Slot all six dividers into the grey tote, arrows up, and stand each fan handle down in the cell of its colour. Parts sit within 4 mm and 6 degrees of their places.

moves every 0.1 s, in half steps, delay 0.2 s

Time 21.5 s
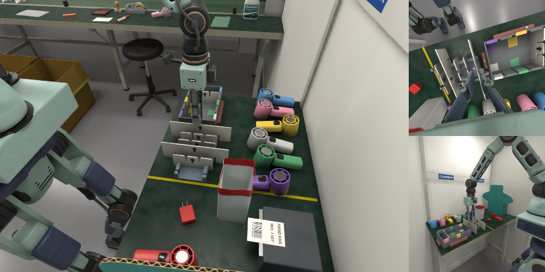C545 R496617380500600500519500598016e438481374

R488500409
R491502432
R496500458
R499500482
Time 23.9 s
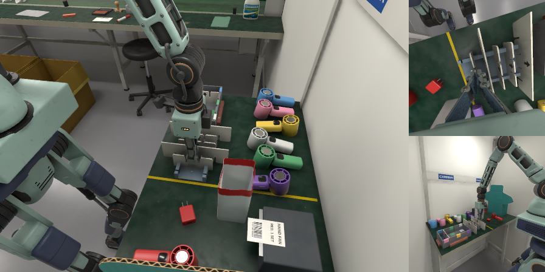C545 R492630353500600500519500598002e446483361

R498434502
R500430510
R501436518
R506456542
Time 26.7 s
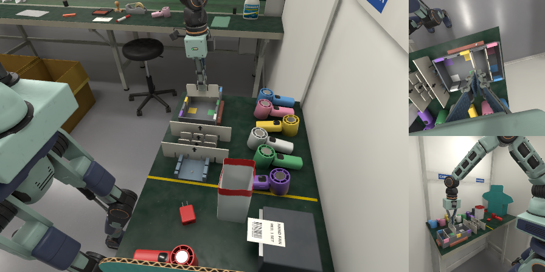C545 R500617424507600499518500598002e433491397

R500520500500500504500
R504528498502500510500
R506538498503500514500
R504540500
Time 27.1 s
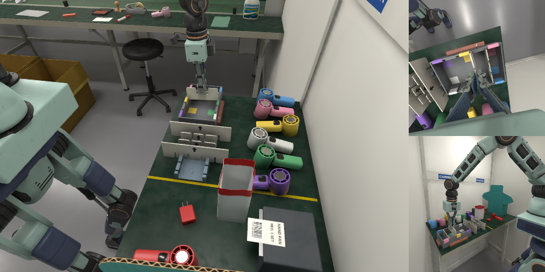C545 R500622424504600499518501598002e436494397

R502536500
R500526500
R500516500500500500500
R500508500
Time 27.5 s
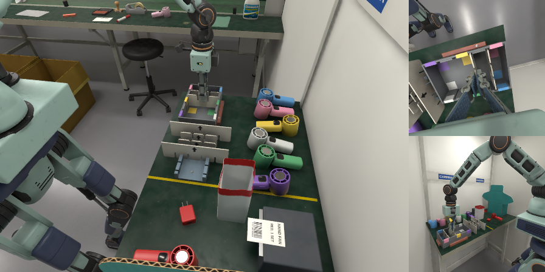C545 R500629424500600500518500598002e441499397

R500502500500500500510
hold
hold
hold
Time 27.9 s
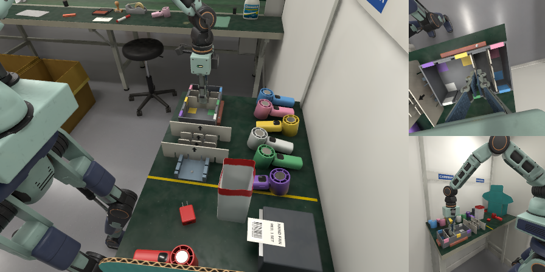C545 R500631424500600500518500598014e441500398

hold
hold
R500486500
R500472498
R500452494
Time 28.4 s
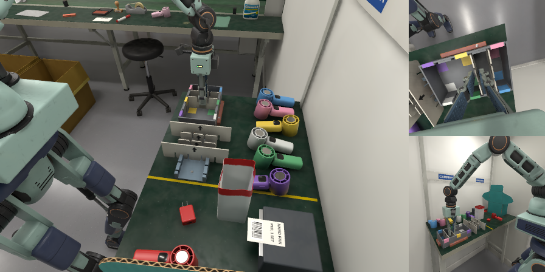C545 R500630424500600500518500598016e441499398

R499440484
R496450464
R495468438
R494488416
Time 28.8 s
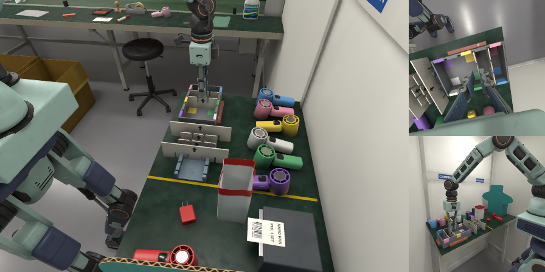C545 R500619420500600500518500598016e437492393

R493498402
R491502397498500502500
R491502395
R491502397
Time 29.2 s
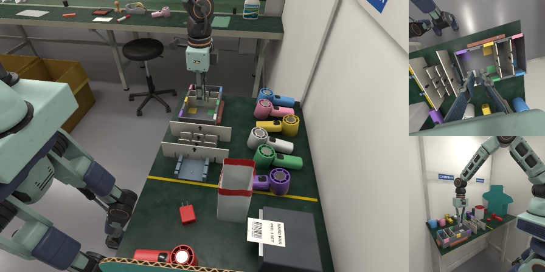C545 R498617400500600500518500598016e437485383

R491502395e502482460
R493500402
R492502412
R495502434
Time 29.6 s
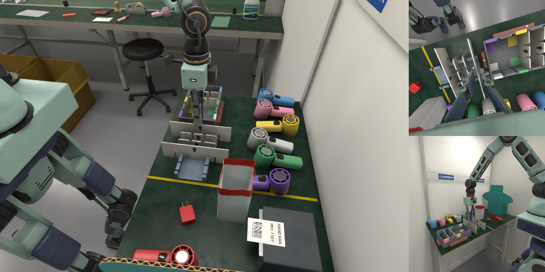C545 R496618381500600500518500598016e438481376

R496500460498500502500
R499500482
R500500494
R500500500498500500500
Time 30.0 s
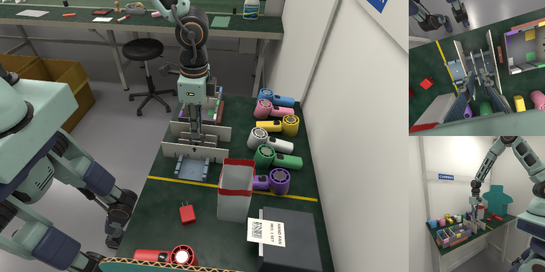C545 R495618368499600499518501598016e439479369

hold
R500500500
R500502500
R500514500
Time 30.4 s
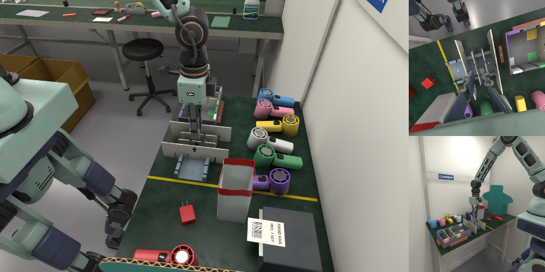C545 R495618368499600498518502598016e439480369

R500528500
R502540500
R502546500
R500542500
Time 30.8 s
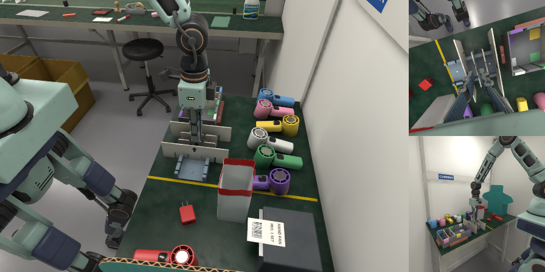C545 R495623368499600498518502598016e442482370

R500534500500500498484
hold
hold
hold
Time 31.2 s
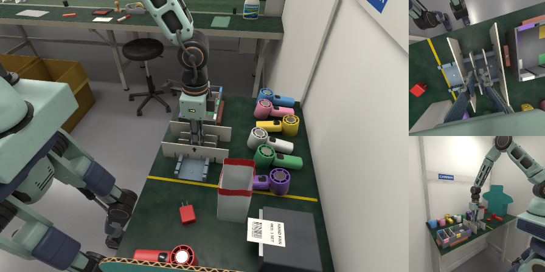C545 R495630368499600498518502598009e446486371

hold
R500484500
R500468500
R498442500
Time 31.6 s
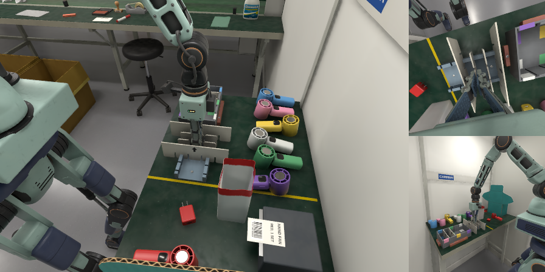C545 R495630368500600498518502598002e446486371

R498426502
R501424514
R503438530500500500500
R503464562500500498500
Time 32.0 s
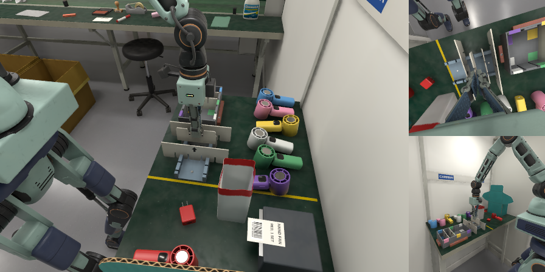C545 R495615369500600499518501598002e437478369

R504486588500500496500
R505498604498500496500
R507500610500500494500
R507500614502500494500
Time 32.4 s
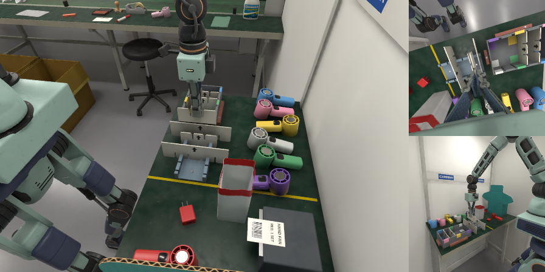C545 R496610386502600498518502598002e432478376

R505502608502500494500
R504510590
R503520568502498496500
R504526540
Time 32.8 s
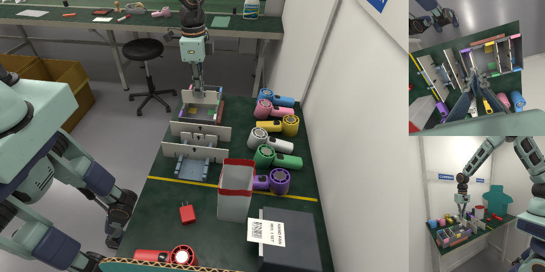C545 R498610407506600498519501598002e431481384

R501526516500500498500
R502518504e501512514
R500506500
hold
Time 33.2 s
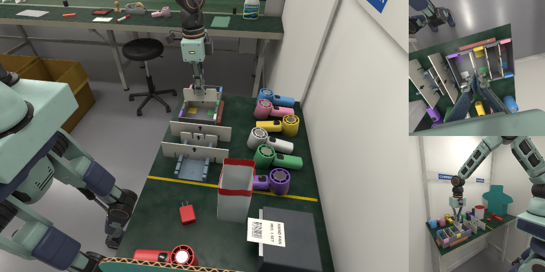C545 R498616414507600498518501598002e432486391

hold
R502506498
R502512498
R498516500
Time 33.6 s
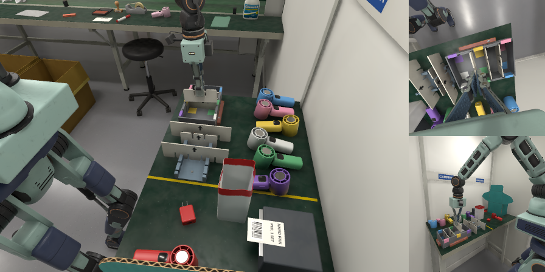C545 R498616414507600498518500598002e432486391

R494516502
R496518502502500502500
R500520500502500504500
R502530500502500510500
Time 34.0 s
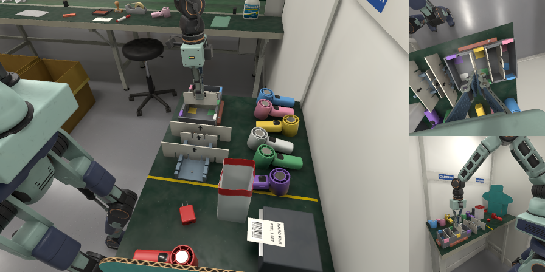C545 R498619414507600499518500598002e434488392

R504538498501500514500
R504540500502500510500
R502536500
R500526500
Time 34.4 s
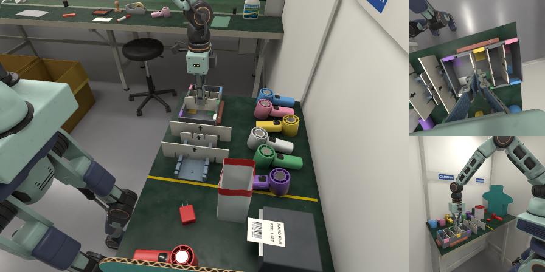C545 R499626414500600499518501598002e439492392

R500518500
hold
R500502500500500500510
hold
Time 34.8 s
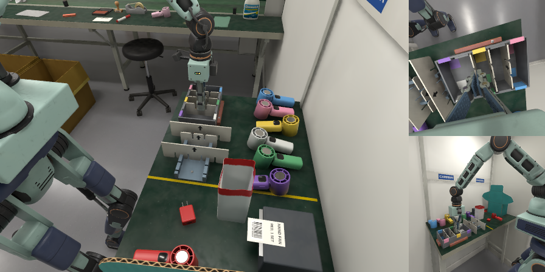C545 R499631414499600500518500598002e442496393

hold
hold
hold
hold
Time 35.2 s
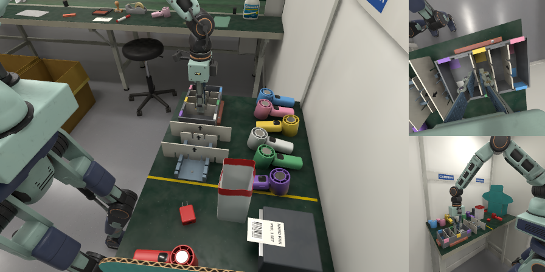C545 R499631414499600500518501598016e442496393

hold
hold
hold
R500484500
R500466498
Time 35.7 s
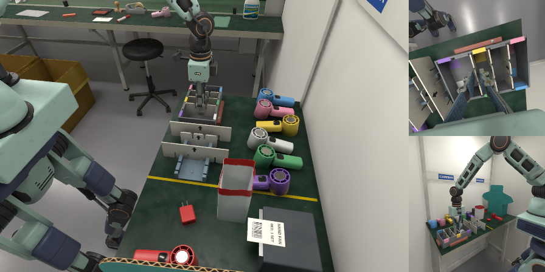C545 R499631414499600500518500598016e442496393

R500446492
R499438480
R498452452
R496474424
